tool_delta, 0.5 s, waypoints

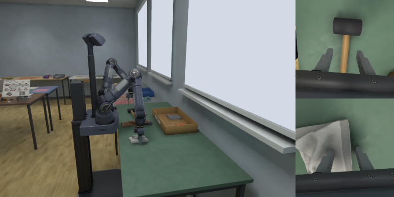R -62 669 1275, -2 100 5, 25 5 -97, 47. L -187 566 1970, 0 100 0, 95 0 30, 51. Base. Camera 688, 0 25 97, 100 0 0

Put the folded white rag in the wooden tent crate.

R499500505499501500500 B500500500
